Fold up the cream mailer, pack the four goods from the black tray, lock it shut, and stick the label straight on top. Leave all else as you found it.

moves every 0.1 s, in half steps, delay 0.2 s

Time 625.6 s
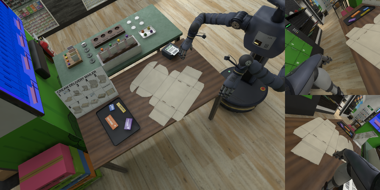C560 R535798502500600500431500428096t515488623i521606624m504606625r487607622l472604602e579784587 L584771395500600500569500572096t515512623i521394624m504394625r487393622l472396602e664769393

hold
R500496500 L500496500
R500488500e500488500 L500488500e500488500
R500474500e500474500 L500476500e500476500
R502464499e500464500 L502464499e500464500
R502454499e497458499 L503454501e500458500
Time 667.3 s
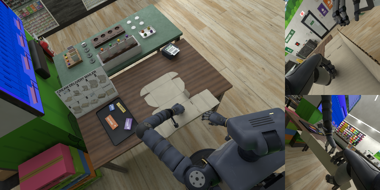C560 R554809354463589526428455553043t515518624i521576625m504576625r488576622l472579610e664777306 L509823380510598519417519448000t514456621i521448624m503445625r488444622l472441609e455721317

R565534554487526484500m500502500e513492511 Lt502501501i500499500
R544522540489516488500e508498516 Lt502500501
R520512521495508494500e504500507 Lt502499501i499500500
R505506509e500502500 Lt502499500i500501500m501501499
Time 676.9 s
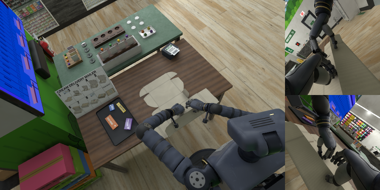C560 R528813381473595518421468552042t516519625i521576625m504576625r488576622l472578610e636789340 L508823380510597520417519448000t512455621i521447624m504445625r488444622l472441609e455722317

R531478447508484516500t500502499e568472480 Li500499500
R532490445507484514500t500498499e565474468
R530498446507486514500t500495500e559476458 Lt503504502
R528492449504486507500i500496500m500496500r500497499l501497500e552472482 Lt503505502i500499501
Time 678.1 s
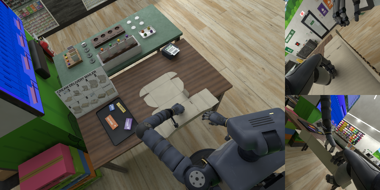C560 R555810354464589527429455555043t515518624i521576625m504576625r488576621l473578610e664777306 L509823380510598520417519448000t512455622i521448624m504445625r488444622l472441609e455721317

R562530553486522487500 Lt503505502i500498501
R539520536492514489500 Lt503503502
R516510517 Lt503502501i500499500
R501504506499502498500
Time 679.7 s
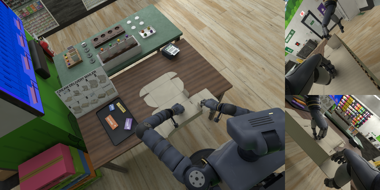C560 R554815380488598512430482569064t515507624i520585625m504588625r487587622l472588609e653784329 L508823380510598520417519448000t512455622i521447624m504445625r488444622l472441609e455721317

R460502476500512500500t500506500i501496500m500495500r500495500l500494500 Lt503506502i500498501m500499500
R465502476500514500500i501495500m500495500r500495500e454524468
R471502479500514500500t500511500i500488500m500489500r500489500l500490500 Li500497501
R477502483500512500500t500503500i500499500m500499500r500495500l500497500
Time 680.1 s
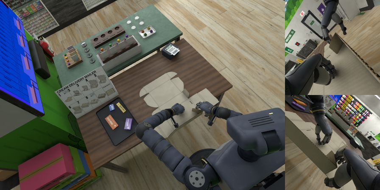C560 R545814373489598513435482574056t515511624i521583625m504582625r487583622l473583609e640791324 L509823380510598520417519448000t512456622i521448624m504444625r488444622l472441609e455721317

R484504486500508500500t501509499i500498500m500500499 Lt503504502i500498501m500501500
R487502493500506500500t501518497i500494499m500499499 Lt503503502
R489502501497504499500t501518497i500491499m500497499 Lt503502501i500499500
R491502505t501519495i500489498m500495499
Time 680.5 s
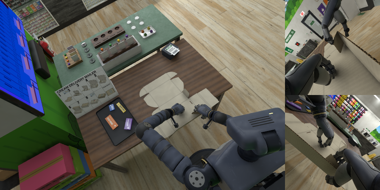C560 R541814370489598515441482578040t516524623i521578625m504578625r487578622l473579609e634794319 L509823380510598520417519448000t512455622i521448624m504444625r488444622l472441609e455721317

R494502510500500500500t501506498i500496499m500498499 Lt503504502
R499502516500496500500t501502499i500499500
R509502522500492500500t500499500m500501500 Lt503501501i500501500m500501499
R520504530500488500500t499499500i500501500
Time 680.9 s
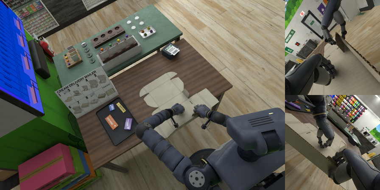C560 R540814371489598514440483578023t517535621i521571624m504575624r487578622l473580609e633794320 L508823380510598520417519448000t512455621i521447624m504445625r488444622l472441609e455722317

R532506535500484500500t499498501i500502500m500502501r500502500l500502500 Lt503502501i500501500
R540506538500482500500t499498501i500503500m500504501r500503500l500503500
R544504531500486500500t499500500i500501500m500502500r500501500l500501500
R541504526t499500500i500501500m500502500r500502500l500502500 Lt503500501i500501500
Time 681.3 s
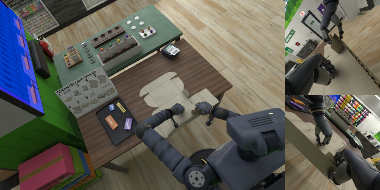C560 R545815376488598513433482572029t517531622i521573625m504576624r487579622l472581609e640791325 L509823380510598520417519448000t512455621i521447624m504445625r488444622l472441609e455722317

R534504518t499487501i500508500m500507500r500507500l500507500 L496516493
R530502514498502501500t499483502i500508501m500506501r500506500l500504500 L494492485498498501500
R523484508t499485502m500502501r500501500 L491458475498496501500
R512452505500502500500t500491501 L490416469t502507503i500498501m500499501
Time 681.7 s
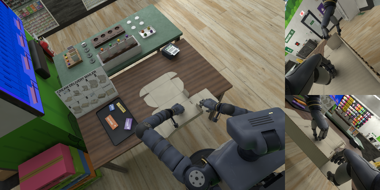C560 R554815381487598513430482569041t515524623i521579625m504582625r487584622l472587609e651785330 L508823380510598519417519447000t513455622i521446625m504445625r488444622l472441609e455721317

R492434506502486499500t500500501i500496500m500495500r500495500l500496500 L493402456502490499500t502509502i500496501m500497501r500498500l500498500
R470434511504460498500t500501500i500499500m500498500r500494500l500495500 L500414444503480494500
R451452514505440497500t501510499i500497500r500494500l500494500 L513444434505470488500t500508500i500494500m500494500r500494500l500495500
R444478514506432499500t500503500i500497500m500497500r500497500l500498500 L521476428506460486500e435614360
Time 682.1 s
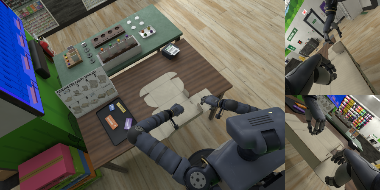C560 R555805382486598512425482563051t515514625i521580625m504580625r487582622l473583609e654782335 L507806372509597520421520442004t515462624i521443625m504443626r488443622l472440609e447710308

R443494512504430500500t500509500i500488500m500488500r500491500l500492500 L519496424509452486500t500506500i500494500m500494500r500494500l501494500e462638359
R445498511505430502500t500509500i500488500m500488500r500488500l500489500 L520498426510450485500t500505500i500494500m500495500r500495500l501495500e490632370
R446500513505430502500t500511500i500487500m500488500r500488500l500489500 L523500427512450485500t500505500m500496500r500496500l500495500e509614384
R439504514505428502500t500510500i500489500m500488500r500489500l500488500 L522508425512450485500t500506500i500494500m500494500r500494500l500494500
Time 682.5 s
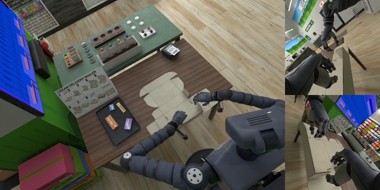C560 R542800385483598509403482518035t515522624i521572626m504573626r487573622l472575609e651773357 L511800356511595529445530422018t515470624i521437625m504437625r488436622l473434609e434729280

R429514508505430502500t500503500i500494500m500495500r500495500l500495500 L515516426511448487500
R414538491504444500500t500503500i500494500m500494500r500494500l500494500 L503530428511446492500t500506500i500494500m500494500r500494500l500494500
R409566478503464501500t500504500i500495500m500495500r500495500l500495500 L491542432509446495500
R429594476503484501500 L481548433505446497500t500506500i500494500m500494500r500494500l500494500e542556446
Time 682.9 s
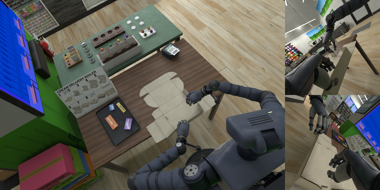C560 R528802387479598503408481467014t515532624i521560626m504561626r487561622l472563610e637769371 L514802340506591540482541411031t515476624i521430625m504430625r488430622l473428609e439751257

R457602482m500499500 L465550437502448499500t500505500e533536455
R483576489500500500500t500505498i500497498m500498499 L441546448490458498500t500506500i500495500m500495500r500495500l500495500e509500461
R496544497t500502500i500500499m500499500 L425538460482468496500i500496500m500496500r500496500l500496500e488470468
R500530500i500501500 L429530472481478494500t500504500l500497500e483462477
